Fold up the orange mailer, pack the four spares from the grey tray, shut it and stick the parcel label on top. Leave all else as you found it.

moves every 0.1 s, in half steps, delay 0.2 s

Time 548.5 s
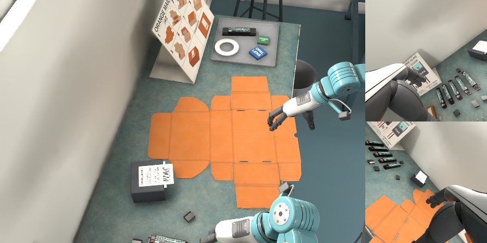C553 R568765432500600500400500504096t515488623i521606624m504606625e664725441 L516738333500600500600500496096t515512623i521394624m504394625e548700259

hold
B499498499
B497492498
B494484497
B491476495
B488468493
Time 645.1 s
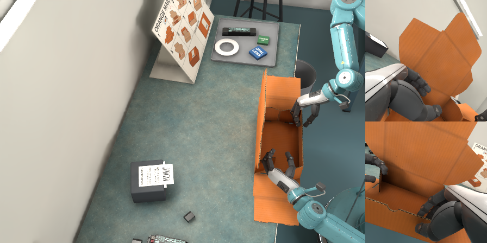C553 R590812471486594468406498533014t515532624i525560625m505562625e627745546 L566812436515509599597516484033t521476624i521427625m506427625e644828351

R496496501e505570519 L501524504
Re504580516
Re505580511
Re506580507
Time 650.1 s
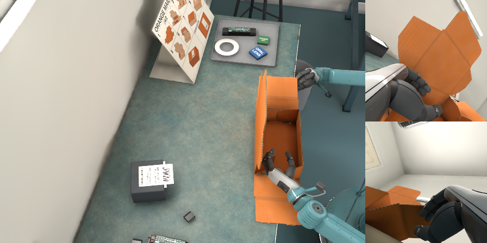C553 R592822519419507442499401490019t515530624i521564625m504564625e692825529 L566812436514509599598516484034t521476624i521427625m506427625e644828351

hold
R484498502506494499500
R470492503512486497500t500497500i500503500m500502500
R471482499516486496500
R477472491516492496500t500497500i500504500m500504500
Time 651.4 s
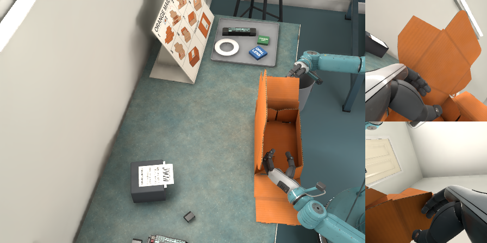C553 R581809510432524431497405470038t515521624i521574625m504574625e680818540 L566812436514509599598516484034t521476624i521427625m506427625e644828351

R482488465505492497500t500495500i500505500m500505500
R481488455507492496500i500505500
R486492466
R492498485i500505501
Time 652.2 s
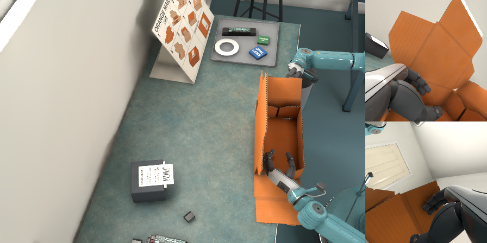C553 R576804500440531426496407463054t515513624i521582626m504582625e673816543 L566812436513510599598516485037t521478624i521427625m506424625e644828351

R504518542495506503500t501512499i500493499m500497499
R510524551491510504500t502521497i499487498m500493499
R517526547489512505500t502523495i499485497m500491498
R522530542491512506500t502523493i500483496m500489498 L503524503505500497500
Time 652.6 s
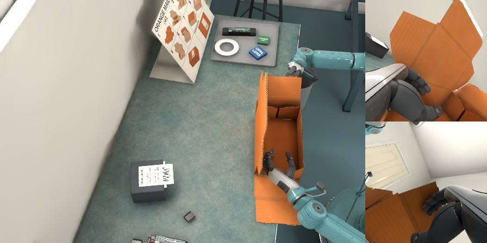C553 R577806504438529427497406465047t515518624i521579625m504580625e674816543 L566812436514510599598516485036t521477624i521427625m506424625e644828351

R526534539491514506500t501516495i500488498m500490499
R527540535489514505500t500511497i500491498m500492499
R527544529484512504500t497482507i500509504m500503503
R532544521484510504500t498482507i500506504m500500503
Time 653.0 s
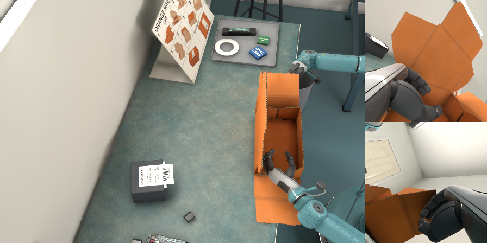C553 R582812514431521431498404472003t518545617i521559622m504567623e680819540 L566812437513510599598516485035t521477624i521427625m506425625e644828351

R534540515482508500500t499480505i500510503m500504502
R530526505470510495500t500489501m500503500
R524510497457514490500
R521502493449516485500t500497500
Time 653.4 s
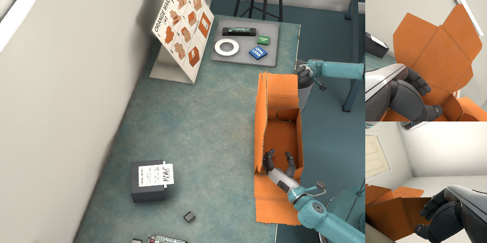C553 R589820519425512435498401484022t515530624i521566626m504567626e687822534 L566812437514510599598516485035t521476624i521427625m506426625e644828351

R523500493447516486500e551522429
R523502495447516486500
R523502493447516486500
R521500493447516486500
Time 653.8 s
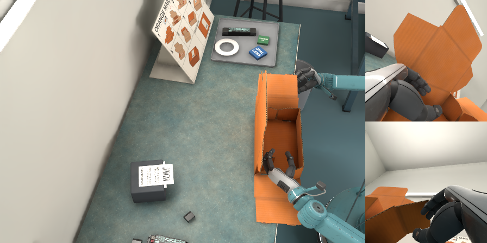C553 R594820519418497442489402519032t515523624i521570626m504570625e697827522 L566812437514510599598516485035t521476624i521427625m506426625e644828351

R521498491447518486500e549498429
R521498491447518486500e550490443
R521498491447516486500e549486454
R516498490447516486500e543484455
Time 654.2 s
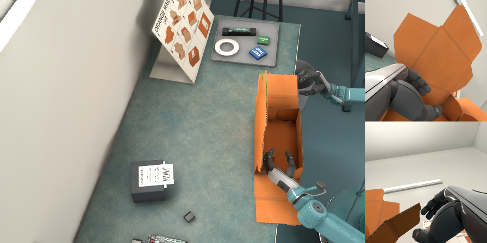C553 R599820518411487456484419557032t515523624i521570626m504570625e708828507 L566812437514510599598516485035t521476624i521427625m506426625e644828351

R510498489452516487500e535484457
R504498493470510493500e521488495
Re511492540
Re503492567
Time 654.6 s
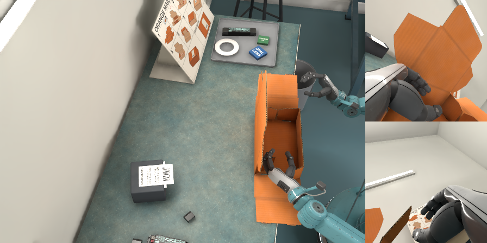C553 R602819517405483473486448584032t515523624i521570626m504570625e717825497 L566812437514510599598516485035t521476624i521427625m506426625e644828351

Re499490574
Re493486578
Re488484581
Re480482583
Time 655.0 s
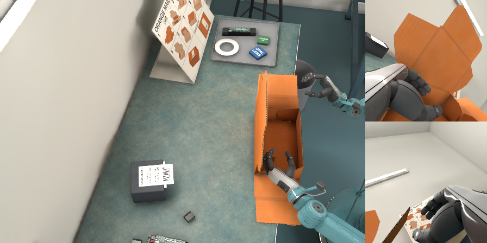C553 R603819516405482475486452587032t515523624i521570626m504570625e718823509 L566812437514510599598516485034t521476624i521427625m506426625e644828351

Re474478582
R498500499495502497500t500497500i500504500m500503500e473480568
R499498494475508491500t500494500i500507500m500506500e493496516
R497496488458514487500
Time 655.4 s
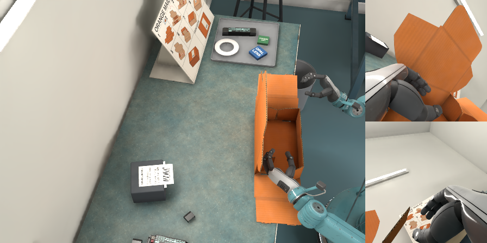C553 R603819516405482475487452587032t515523624i521570626m504570625e714819526 L566812437514510599598516485034t521476624i521427625m506426625e644828351

R494492485449516485500
R491490486447516486500
R486488485447516486500
R484488483447516486500e489526418
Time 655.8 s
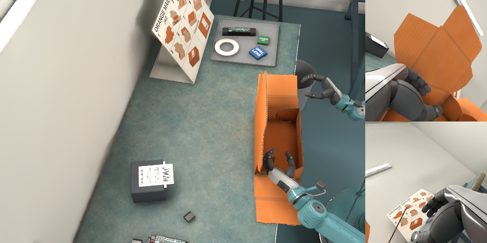C553 R602818515402485488492478597044t515518624i521576626m504576625e715820521 L566812437514510599598516485034t521476624i521427625m506426625e644828351

R482488484447516486500e473526428
R482490486454514486500e459524456
R488494491473508490500e469516483
R495498495491502496500e487506499
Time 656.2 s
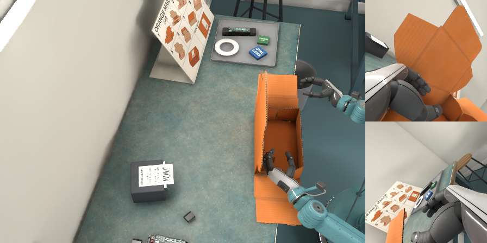C553 R600815512400494504503517598044t515517624i521577626m504576625e713826504 L566812437514510599598516485034t521476624i521427625m506426625e644828351

hold
R498502500
R496498501502500500500
R487488497512500499500
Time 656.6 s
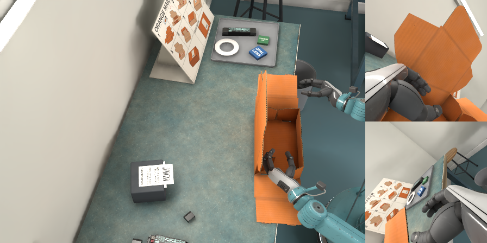C553 R598815511400499508508529595044t515517624i521577626m504576625e709828502 L566812437514510599598516485034t521476624i521427625m506426625e644828351

R476478493520502497500
R464484496e455514510
R455494500506500499500e446512525
R452500505e447512519
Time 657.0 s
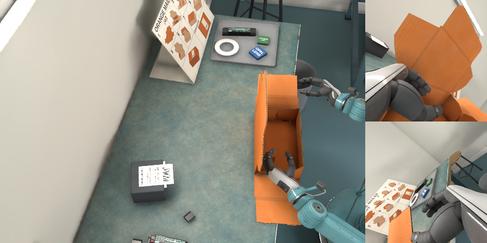C553 R596812511400499509508521597044t515517624i521577626m504576625e706829502 L566812437514510599598516485034t521476624i521427625m506426625e644828351

R456502504504500499500t500502500i500497500m500498500e456510506
R472502502516500498500t500505500i500496499
R489500498533500499500t500502500i500497500m500498500
R498494492546500495500t500504500i500497500
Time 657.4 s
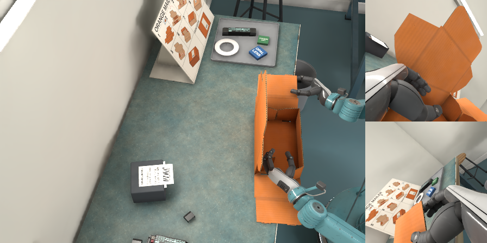C553 R587811511400499509509518598043t515518624i521576626m504576625e695832505 L566812437514510599598516485034t521476624i521427625m506426625e644828351

R497486488556500493500t500499500i501500500m500499500
R496484484556500493500t500499500
R496484484554500494500t499499500
R496484482552500494500
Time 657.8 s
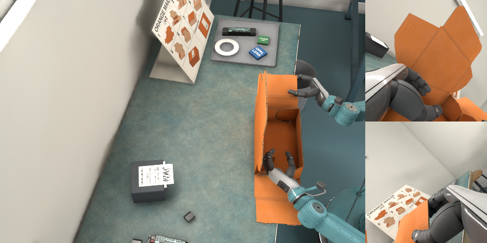C553 R586809510400499509509486599038t516521624i521573626m504574625e694831509 L566812437514510599598516485034t521476624i521427625m506426625e644828351

R495486481552500494500
R495490479552500494500t498500500
R495490479552500494500t497500500e492492535
R495492479552500494500
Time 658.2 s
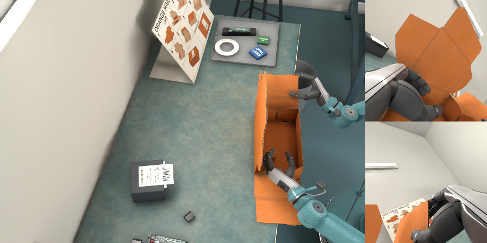C553 R586806506400500509508449586039t517520624i521573625m504574625e693830514 L566812437514510599598516485034t521476624i521427625m506426625e644828351

R497494476551498496500
R497496476551498496500t497500500i499500500
R495498477552498496500
R495500477552496496500t497500500
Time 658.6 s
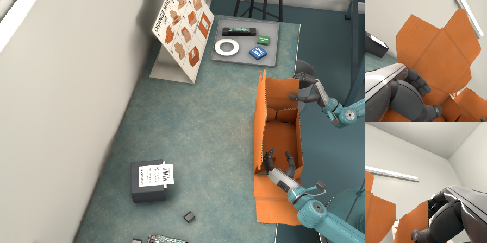C553 R585804501400500509505421561038t516520624i521573625m504574625e692828521 L566812437514510599598516485034t521476624i521427625m506426625e644828351

R495502477552494496500
R495504479552494496500i501499500
R495506479552494496500t497499500e492476547
R497508478552494496500
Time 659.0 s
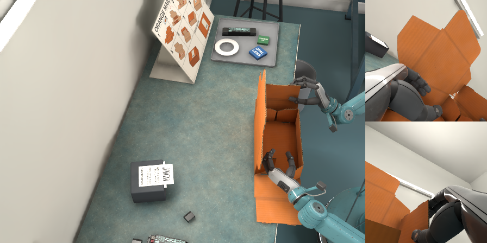C553 R585803496400500507502404527038t516521624i520574625m504574625e691825528 L566812437514510599598516485035t521477624i521427625m506426625e644828351

R495508479552494496500i501498500
R495510479552494494500i501497500
R495510481552494494500
R495512481552494494500t497498500
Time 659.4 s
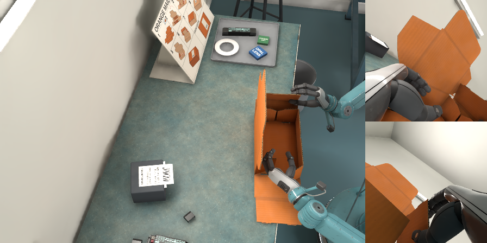C553 R584804491400500503499401488039t515521624i521575626m504574625e690821537 L566812436514510599598516485035t521477624i521427625m506426625e644828351

R496512482552496494500i501497499
R496514484552498494500i500497499e500478527
R496514484552498492500t499500500e501480522
R497514486552498492500i500497500e506486515
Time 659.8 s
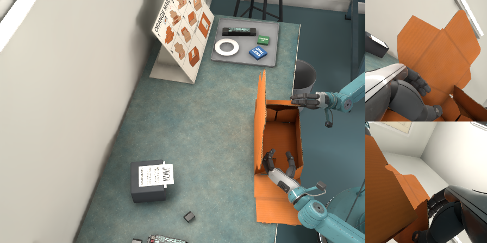C553 R584807487400504501496413452039t514520624i521574626m504574625e690816543 L566812436514510599598516485035t521477624i521427625m506426625e644828351

R497514488546498493500
R498510492528498498500
Rt499501500
Ri500499500
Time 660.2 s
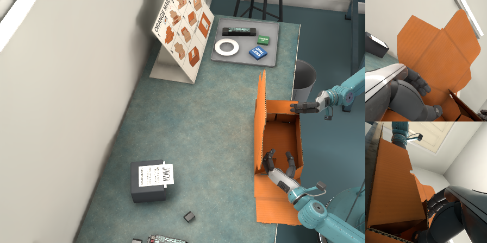C553 R584809484400508502493436423039t514519625i521572625m504574625e691814545 L566812436514510599598516485035t521477624i521427625m506426625e644828351

hold
R499500502494498499500t500501500
R496492511467500501500t500502500i501500500
R496486519442502505500
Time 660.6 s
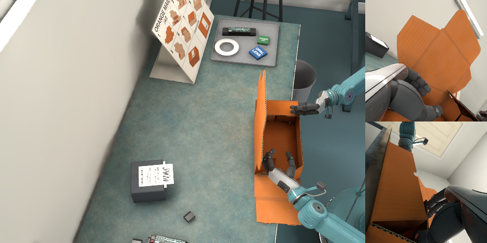C553 R584810484400508502493439421039t514519625i521572626m504574625e691814545 L566812436514510599598516485035t521477624i521427625m506426625e644828351

R499486523430502508500
R502490526428502509500t499500499i500500499
R504492528428504509500
R506496527428506507500m500501500e505530460
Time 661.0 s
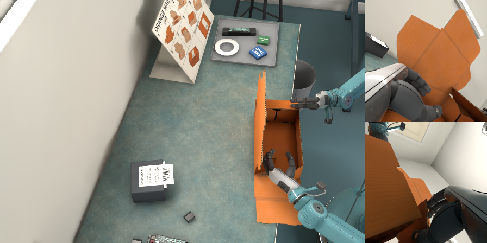C553 R584807487400505500496415447038t515521625i522573626m504574625e689815544 L566812436514510599598516485035t521477624i521427625m506426625e644828351

R504498528430508506500t500499500e504530456
R502500528433508505500t500498500i499501500
R504500526439508504500
R509502521447508502500m500501500
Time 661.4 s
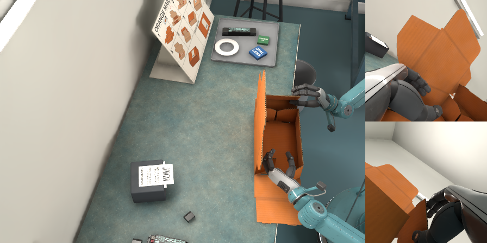C553 R585805493400500502500400498039t515520624i522574625m504574625e690821537 L566812436514510599598516485035t521477624i521427625m506426625e644828351

R526502513461506501500
R542502505476504502500
R549502501484502502500i500501501
R547504508490498500500t501497501i500504501m500503500
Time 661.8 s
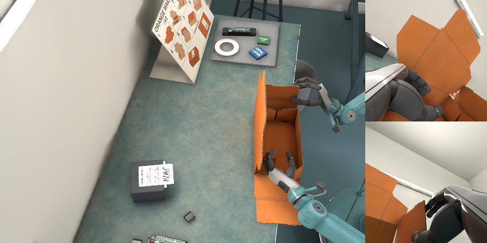C553 R589805498400500507503407536041t514519624i521575625m504575625e694825528 L566812436514510599598516485035t521477624i521427625m506426625e644828351

R530508530506482499500e523452571
R510512553524466498500
R498512562532460497500t500499500
R490510556532458497500
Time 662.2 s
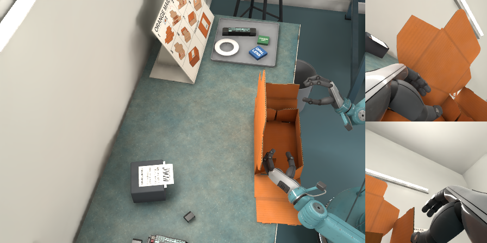C553 R598806500400500502501409542046t515516625i521578626m504578625e701820534 L566812436514510599598516485035t521477624i521427625m506426625e644828351

R475506545533458499500
R459504534533458499500
R446502523530460497500
R440500516530460497500
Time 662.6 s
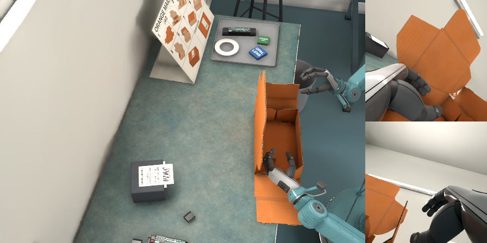C553 R597808511404504472491402517048t515515625i521578626m504578625e697800556 L566812436514510599598516485035t521477624i521427625m506426625e644828351

R438498514532458497500
R436498515532458497500
R434496515532460497500
R435496513532460497500
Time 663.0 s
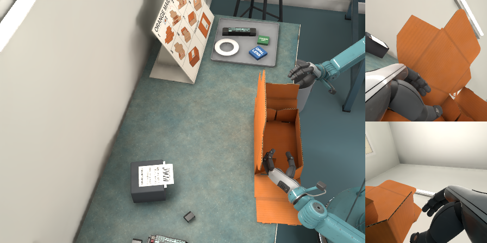C553 R586808514417515447488401490048t515515625i521578626m504578625e686793562 L566812436514510599598516485035t521477624i521427625m506426625e644828351

R435496513532458497500
R441498510530462495500
R462500505519478495500
R486500501
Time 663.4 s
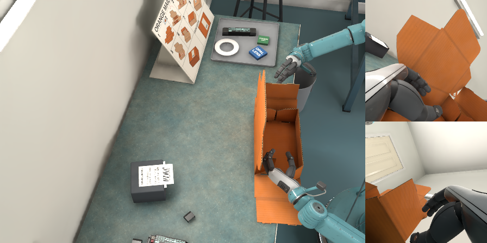C553 R573808516436531430494407465048t515515625i521578626m504578625e667791562 L566812436513510599598516485035t521477624i521427625m506426625e644828351

hold
R498502500500500500500
hold
R496502501
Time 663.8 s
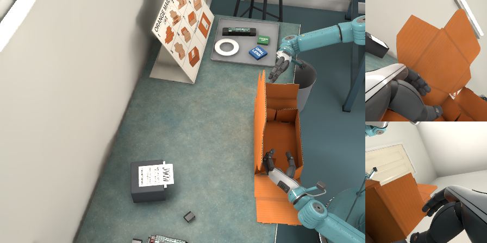C553 R569808517444538426497410456048t515515625i521578626m504578625e660789560 L566812436514510599598516485035t521477624i521427625m506426625e644828351

hold
R496500493t500498500i500502500m500502500
R491498469
R487496445t500497500i500502500m500502500
R487496437502498500500t500497500i500503500m500503500
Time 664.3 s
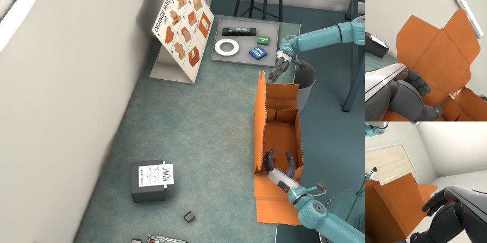C553 R569808516444538426497410456050t515515625i521579626m504579625e659789560 L566812436514510599598516485035t521477624i521427625m506426625e644828351

R492496438504498499500
R492498440508498498500t500498500i500502500m500503500
R491500443510498498500t500497500i501503500m500503500
R492504446514496497500m500502500
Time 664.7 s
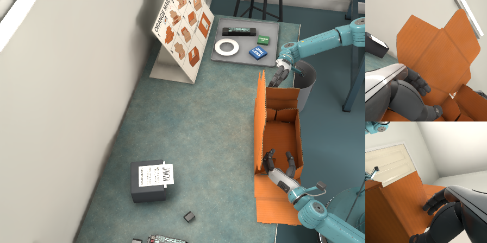C553 R567806503445540427497411454056t515512625i521582626m504582625e658791559 L566812436514510599598516485035t521477624i521427625m506426625e644828351

R493510450518496496500i501502499
R492514457519496495500i500501499
R491518463519496495500t500499500i500502500m500501500
R491522469521498495500i500502500
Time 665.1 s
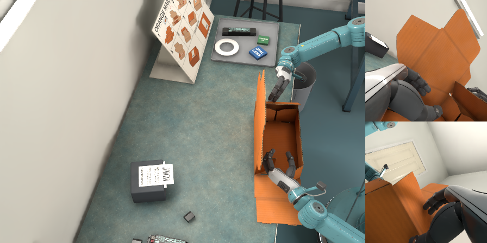C553 R566808492447549430496417445061t515509625i521585625m504584625e655790559 L566812436513510599598516485035t521477624i521427625m506426625e644828351

R492524475528500496500t500503500i500496500m500497500
R494520483532500497500t500504500m500498500
R494516491533500499500t501509499i500492500m500497499
R495510497520500499500t501504500i500496501m500499500
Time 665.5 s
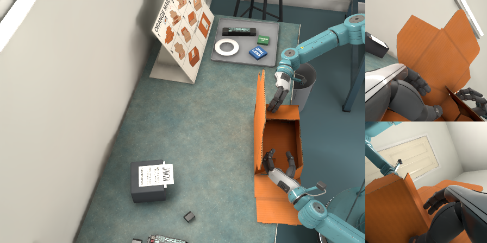C553 R565812486450562439495428431060t515510625i521585625m504584625e651786558 L566812437513510599598516485036t521477624i521427625m506426625e644828351

R496504499508500498500t500505500i500494500m500497500
Rm500497500
Ri500494500
hold
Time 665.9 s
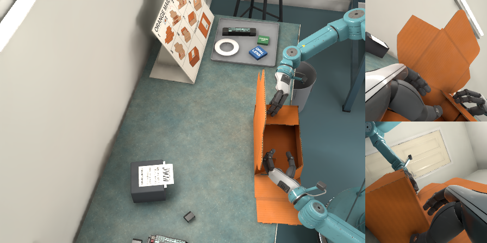C553 R564814485450569447494437423053t515514625i521583625m504581625e649781560 L566812436513510599598516485035t521477624i521427625m506426625e644828351

R496506501504500499500i500494499
R496508499515504503500
R497512495526506506500
R496518493534506506500t501504499i500493500
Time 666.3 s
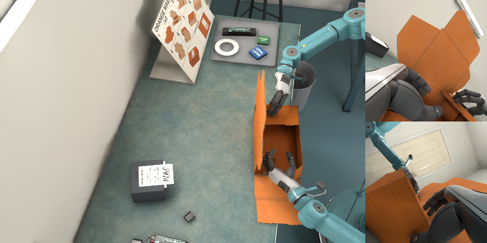C553 R564814485450570449494439421052t515515625i521583625m504579625e649780560 L566812436513510599598516485036t521477624i521427625m506426625e644828351

R494524493538506505500
R494530493538506505500
R494534493540506505500t500504500i502488501m500497500
R492540494540504505500t500504500i503486501
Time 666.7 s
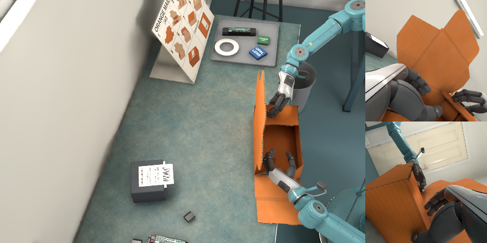C553 R564813485443575468494457410050t516518624i518587624m504579625e648771562 L567812436514510599598516485036t521477624i521427625m506425625e644828351

R493518497537504510500t500502500i501492500m500498500
R497514505535504508500t500502500i501496500 Lt499501500
R496512507530502507500 L498516500
R496512509527502502500t499500500
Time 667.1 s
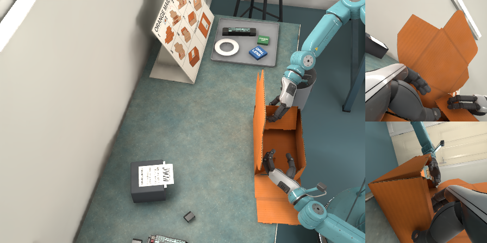C553 R564817484437577489493480402041t516521624i520577625m504576625e640755559 L567813437513509599597518485038t516479624i521427625m507424625e645829352

R496512511522502499500t500499500
R496512511518502496500 Lt500499500m497503500
R496514511512502497500 Lt500498500
R496514509 Li500501500
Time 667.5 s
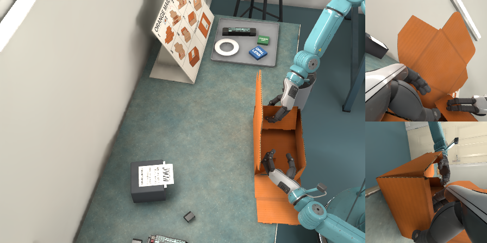C553 R564817486435576501493496400043t515521624i520582625m504576625e633735549 L567813436513508599597518486038t515479624i521427625m507424625e646829353

R496514507505500497500
Lt500501500i501500500
hold
Rt500503500i500491500m500497500 Li500499500m497502500
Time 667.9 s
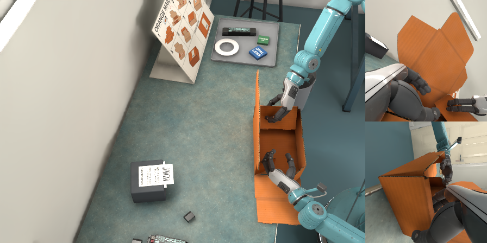C553 R564818486435576504493499400044t516520624i521582625m504577625e632732546 L567813437513508599597518486036t516477624i521428625m507424625e646829353

hold
R495502503502502500500t500503500e497500497 Lt500501500
R493502504510502498500t500503500i500492499m500498500e493490487
R494500501514500499500t500503500i500492499m500497500e492482481
